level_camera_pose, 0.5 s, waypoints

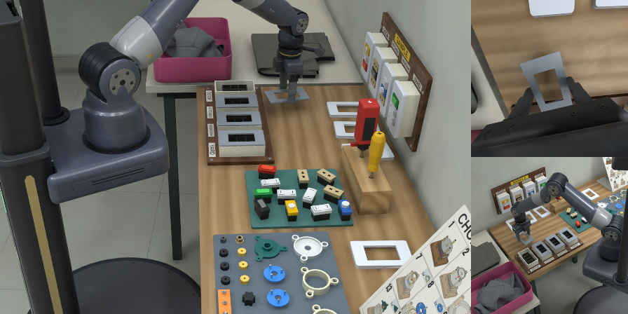R 168 889 1588, 0 100 0, 24 0 -97, 69. Base. Camera 943, 1 58 82, 100 -2 0
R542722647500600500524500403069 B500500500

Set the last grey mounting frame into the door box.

R510711658499600499509499400059
